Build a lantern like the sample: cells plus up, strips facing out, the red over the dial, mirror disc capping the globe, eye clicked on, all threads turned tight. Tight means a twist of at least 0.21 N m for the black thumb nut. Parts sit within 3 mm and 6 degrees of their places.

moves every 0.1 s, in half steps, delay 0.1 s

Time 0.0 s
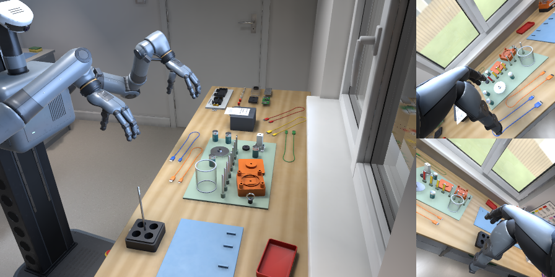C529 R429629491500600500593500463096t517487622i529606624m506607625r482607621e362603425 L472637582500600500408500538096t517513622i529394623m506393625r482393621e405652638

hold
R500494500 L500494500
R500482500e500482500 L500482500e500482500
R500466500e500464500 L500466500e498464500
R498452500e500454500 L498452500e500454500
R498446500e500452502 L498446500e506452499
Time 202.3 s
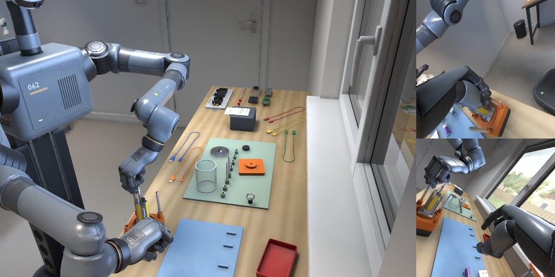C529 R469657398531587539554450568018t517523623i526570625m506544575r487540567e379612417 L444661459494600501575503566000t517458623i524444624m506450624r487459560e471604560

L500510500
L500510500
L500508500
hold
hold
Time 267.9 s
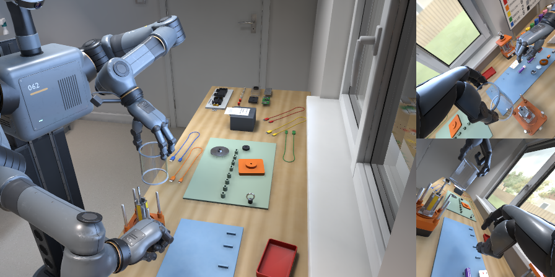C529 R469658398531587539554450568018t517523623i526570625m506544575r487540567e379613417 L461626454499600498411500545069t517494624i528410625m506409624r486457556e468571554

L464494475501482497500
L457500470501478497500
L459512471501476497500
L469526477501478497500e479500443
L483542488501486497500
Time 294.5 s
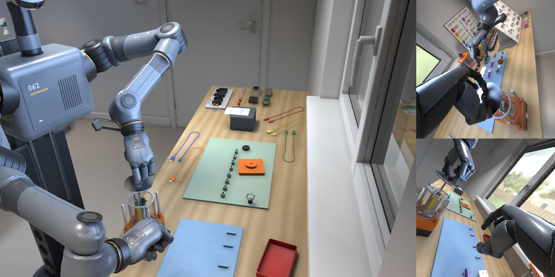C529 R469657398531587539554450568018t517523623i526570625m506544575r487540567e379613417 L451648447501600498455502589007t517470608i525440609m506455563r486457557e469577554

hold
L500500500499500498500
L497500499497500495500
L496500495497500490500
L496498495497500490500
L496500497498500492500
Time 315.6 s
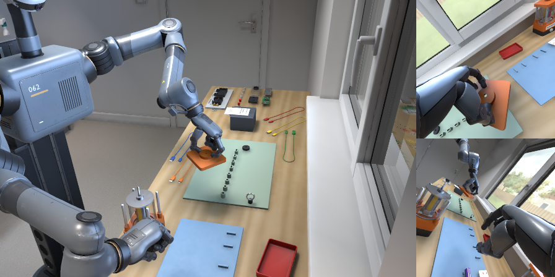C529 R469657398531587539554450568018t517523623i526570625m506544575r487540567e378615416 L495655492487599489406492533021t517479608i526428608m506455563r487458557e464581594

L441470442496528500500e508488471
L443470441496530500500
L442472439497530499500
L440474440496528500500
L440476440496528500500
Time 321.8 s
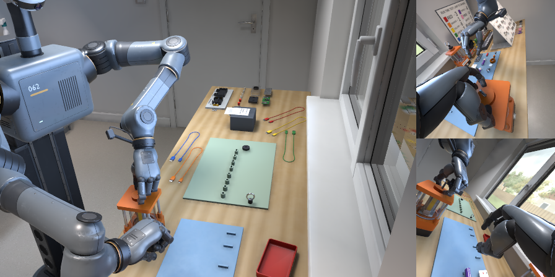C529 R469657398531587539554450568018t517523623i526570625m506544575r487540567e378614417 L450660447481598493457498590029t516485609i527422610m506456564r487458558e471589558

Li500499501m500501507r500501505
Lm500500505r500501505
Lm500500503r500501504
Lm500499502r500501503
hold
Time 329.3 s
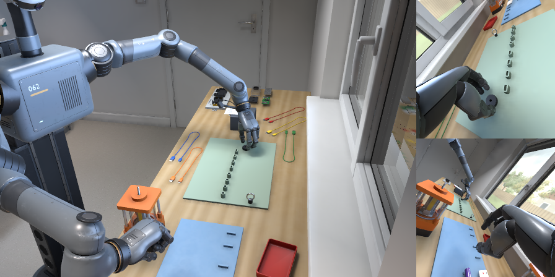C529 R469658398531587539554450568018t517523623i526570625m506544575r487540567e378614417 L539691570500600500456500590038t517481624i526426625m506426625r487460567e458594607

L498510501
L500510500
L500510500e497512504
L500510500e497514504
L498510501e497510504
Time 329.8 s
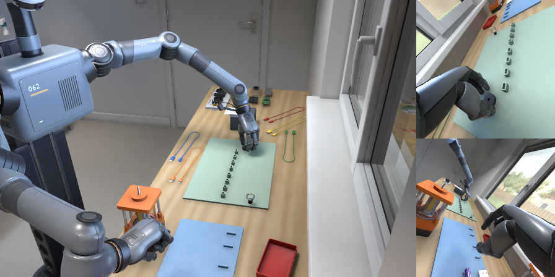C529 R469658398531587539554450568018t517523623i526570625m506544575r487540567e378614417 L539694570500600500456500590038t517481624i526426625m506426625r487460567e459597607

L500508500e500506500
L499506498e500504500
L499506498e498504501
L500506500
L498506501
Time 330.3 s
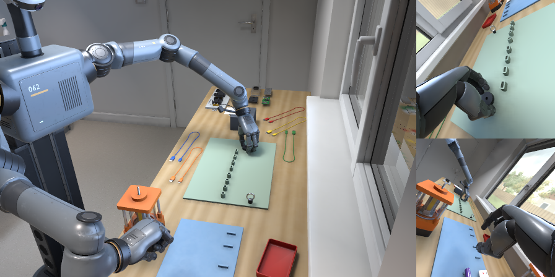C529 R469658398531587539554450568018t517523623i526570625m506544575r487540567e378614417 L539696570500600500456500590037t517481624i526427624m506427625r487460567e459599607

L500500500i500499500
hold
L500500500
hold
Lm500499500
hold
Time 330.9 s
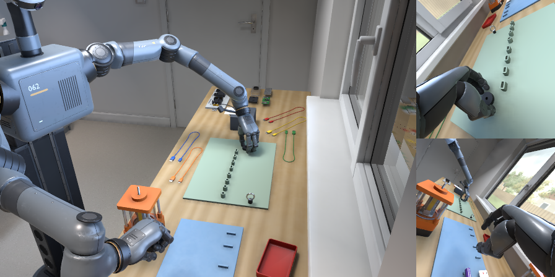C529 R469657398531587539554450568018t517523623i526570625m506544575r487540567e378614417 L539696570500600500456500590038t517481624i526426624m506426624r487460567e458599607

Lt500494500i500505500m500506500
Lt500488500i499510500m500511500
Li499511500m500511500
Lt500497499i500501500m500501499r500500499
Lt501493498i500501499m500501499r500500497
Lt501488496i500503498m500502497
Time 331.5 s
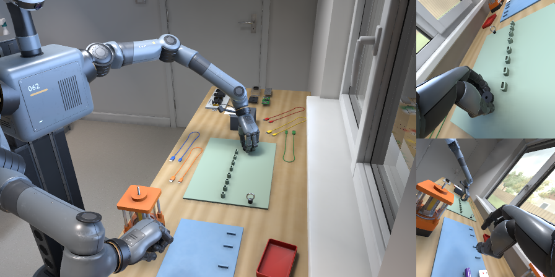C529 R469657398531587539554450568018t517523623i526570625m506544575r487540567e378614417 L539695570500600500456500590027t517475624i525432625m506433625r487460567e459599607

Lt501489497m500504498r500500497
Lt501489498i499507499m500506499r500500497
Lm500506499r500500497
Lr500500497
Lr500500497
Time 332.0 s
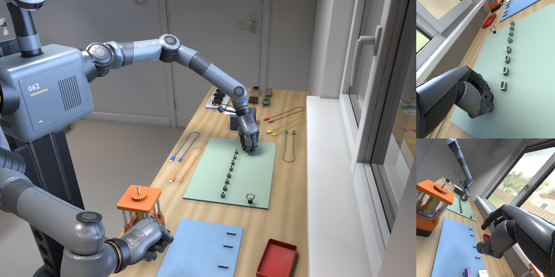C529 R469657398531587539554450568018t517523623i526570625m506544575r487540567e378614417 L539695570500600500456500590025t517473624i525431625m506433625r487460562e459599607

L500492500
L498480501t501489497r500499497
L495460494502498499500
L486438480500496500500
L473428462500492500500r500499499
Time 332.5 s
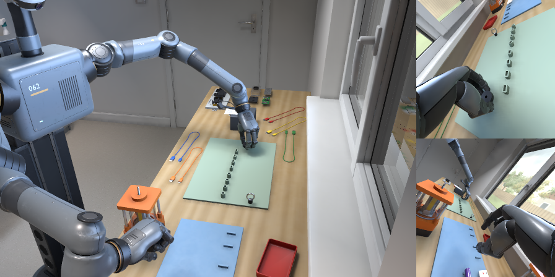C529 R469658398531587539554450568018t517523623i526570625m506544575r487540567e378614417 L538690569500600500455500589025t517473623i525431625m506433625r487459558e457596609

L458428445500486500500
L448434430500482500500
L445442422500480500500
L441448420498480501500
L439452416498482501500
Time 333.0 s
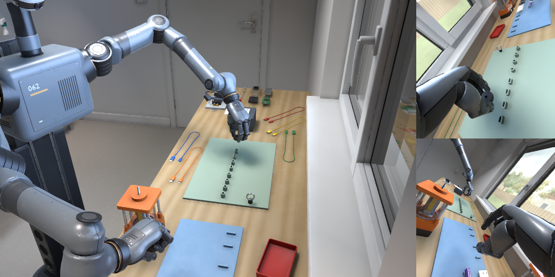C529 R469657398531587539554450568018t517523623i526570625m506544575r487540567e378614417 L526672553501600501443500582025t517473623i525431625m506433625r487458557e449581616

L438454414498480501500
L438458414500480500500
L438460414500480500500
L440462413498478501500
L438464414498478501500
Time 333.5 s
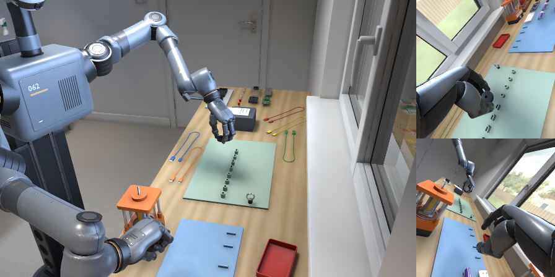C529 R469657398531587539554450568018t517523623i526570625m506544575r487540567e378614417 L507659528500600501427500568025t517473623i525431625m506433625r487458557e447579618

L439466416500478500500e529506473
L438468414500480500500
L438468412500480500500
L436472413500478500500
L438472414500478500500
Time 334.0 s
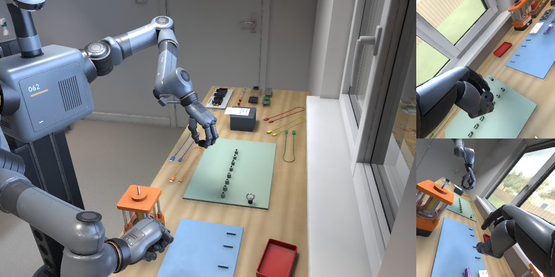C529 R469657398531587539554450568018t517523623i526570625m506544575r487540567e378614417 L492651507500600501416500554024t517473623i525432625m506433625r487458557e455581610

L438474412500480500500
L437474411500480500500e550512398
L438476412500480500500e543506392
L436478413500478500500e534506383
L435480412500478500500e525508377
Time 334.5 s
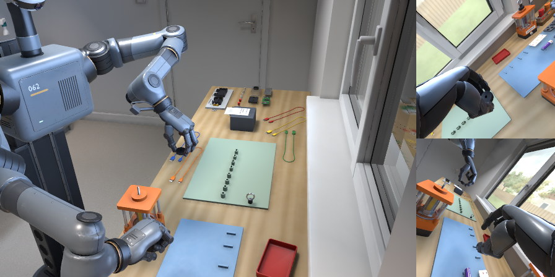C529 R469658398531587539554450568018t517523623i526570625m506544575r487540567e378614417 L475645484500600500407500537024t517473623i525432625m506433625r487458557e468585586

L437482411502480499500e513506371
L437486411502480499500e500502371
Re503496501 L434488410499478498500
L436496413499480498500
L439504416499480498500
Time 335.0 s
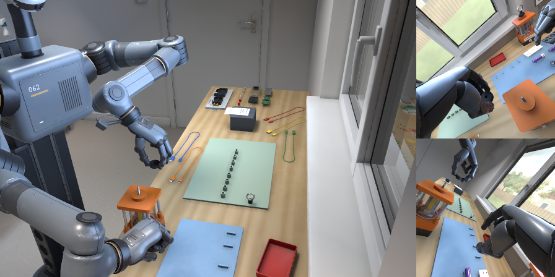C529 R469657398531587539554450568018t517523623i526570625m506544575r487540567e378614417 L456641457500600501401500515024t517473623i525432625m506433625r487458557e469586544

L451518435500484500500
L469522459498492501500
L488520484498496501500
hold
L501502502
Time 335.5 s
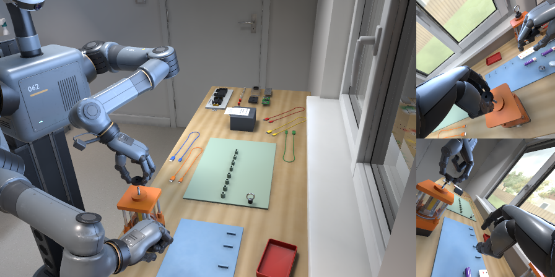C529 R469658398531587539554450568018t517523623i526570625m506544575r487540567e378614417 L449645447500600501400500507024t517473623i525432625m506433625r487458557e464590531

hold
hold
hold
hold
hold
L498500501499500498500
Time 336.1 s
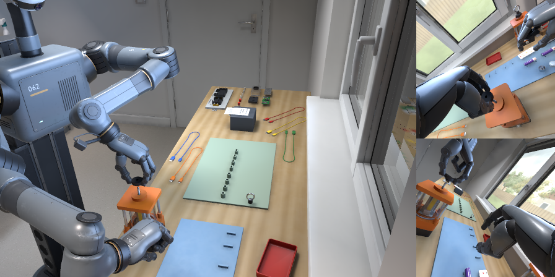C529 R469658398531587539554450568018t517523623i526570625m506544575r487540567e378614417 L449645447500600500400500507024t517473623i525432625m506433625r487458557e464590531

L496500502498500496500t500490498r500499499
L496502502
L498506501
L500510500
L500512500
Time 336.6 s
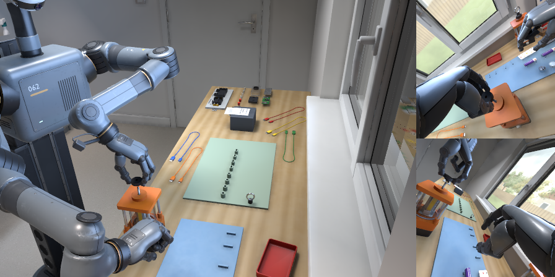C529 R469657398531587539554450568018t517523623i526570625m506544575r487540567e378614417 L448646447501600499400501507024t517473623i525432625m506433625r486457556e464591531

L500512500
L498510501
L498510501
L500500500
L500498500
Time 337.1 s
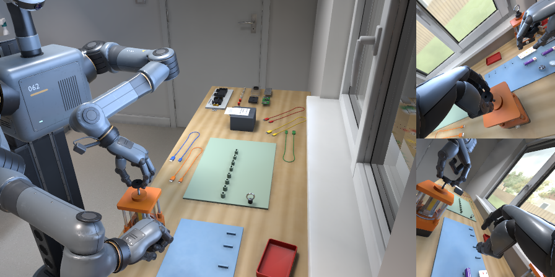C529 R469657398531587539554450568018t517523623i526570625m506544575r487540567e378614417 L448648447502600499400502507024t516473623i525432625m506433624r486457556e464592531

hold
hold
hold
hold
hold
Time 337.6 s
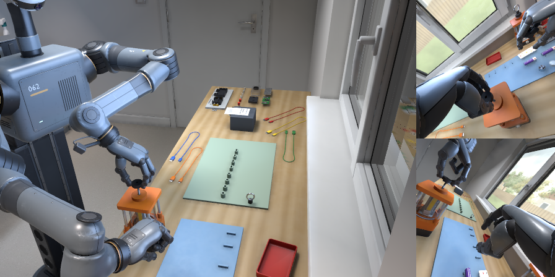C529 R469657398531587539554450568018t517523623i526570625m506544575r487540567e378614417 L448648447501600499400501507024t516473624i525432625m506433624r486457556e464592531

L500502500
hold
L500504500
hold
hold
L500500500
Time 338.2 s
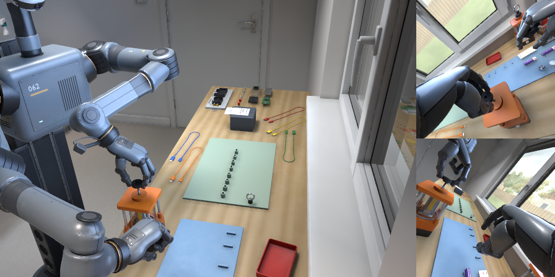C529 R469657398531587539554450568018t517523623i526570625m506544575r487540567e378614417 L448648447501600499400501507024t516473624i525432625m506433624r486457556e464592531

L498498501
L499500498
L500498500t502489497
L500498504
hold
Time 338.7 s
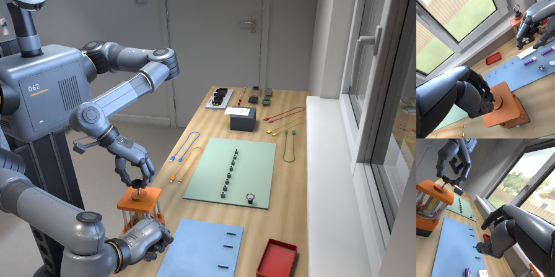C529 R469658398531587539554450568018t517523623i526570625m506544575r487540567e378614417 L448648447501600499400501507024t517473623i525432625m506433624r486457556e463592531

L501502502
L502504499
hold
L500504500
hold
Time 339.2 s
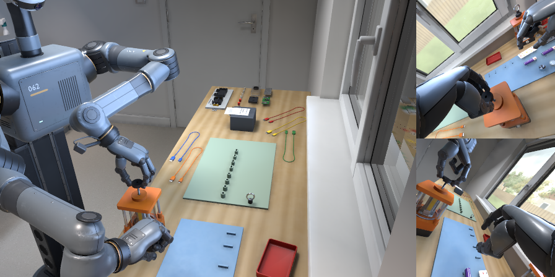C529 R469657398531587539554450568018t517523623i526570625m506544575r487540567e378614417 L448648448501600499400501507024t517473623i525432625m506433624r486457556e464592531

L499502498
L502500499
hold
hold
L500504500
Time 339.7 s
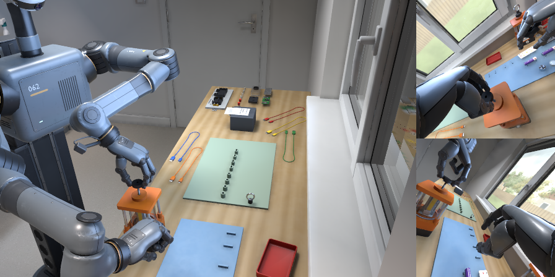C529 R469658398531587539554450568018t517523623i526570625m506544575r487540567e378614417 L449648447501600499400501507024t517473623i525432625m506433624r486457556e464592531

hold
L500504500
hold
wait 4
L502502499
L501500497
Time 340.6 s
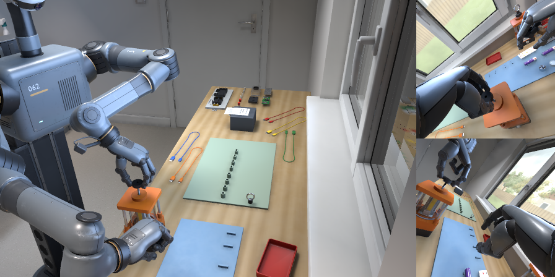C529 R469657398531587539554450568018t517523623i526570625m506544575r487540567e378614417 L449648448501600499400502507024t517473623i525432625m506433624r486457556e464592531

L499500498
L497502499
L497504499t500490498i500507498m500504499
hold
L500504500
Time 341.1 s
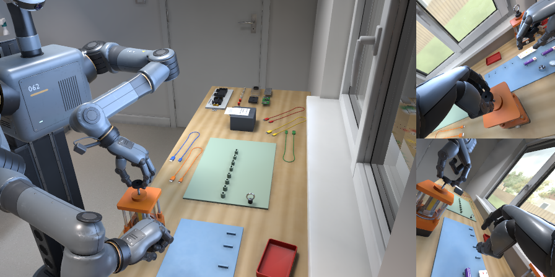C529 R469657398531587539554450568018t517523623i526570625m506544575r487540567e378614417 L449648447501600499400501507024t517473623i525432625m506433624r486457556e464592531

L498502501
L496496500
hold
L497498499
L497502499
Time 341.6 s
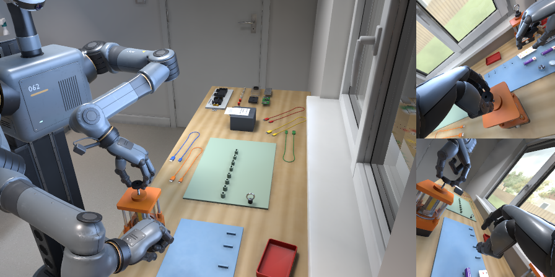C529 R469658398531587539554450568018t517523623i526570625m506544575r487540567e378614417 L448648447501600499400501507024t517473623i525432624m506433625r486457556e463592531

L498504501
L500504500
L500504500
L498504501
L498504501499500498500
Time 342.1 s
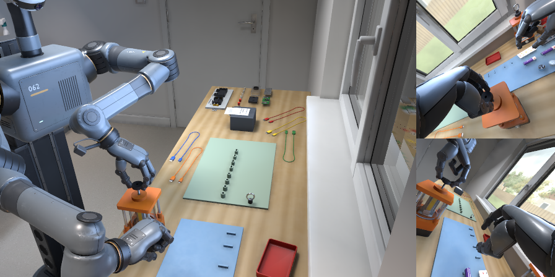C529 R469658398531587539554450568018t517523623i526570625m506544575r487540567e378614417 L448649447501600499400501507024t516473623i525432624m506433625r486457556e463593530

L500504500
L500504500500500500500
hold
L500502500
L500504500t502490498
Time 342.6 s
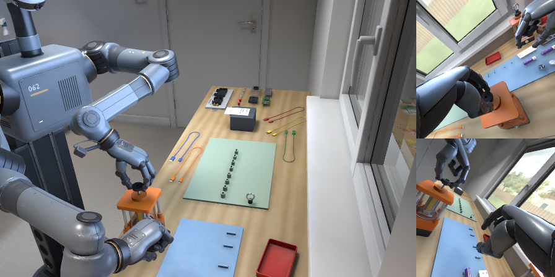C529 R469657398531587539554450568018t517523623i526570625m506544575r487540567e378614417 L448650447502600499400502507024t516473623i525432624m506433625r486457556e463593530

hold
L498504501
hold
L500504500
L500504500
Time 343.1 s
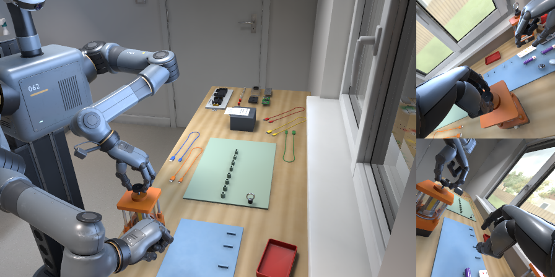C529 R469658398531587539554450568018t517523623i526570625m506544575r487540567e378614417 L448651447502600499400502507024t517473623i525432624m506433625r486457556e463594530

hold
L500502500
L500504500
hold
L500502500
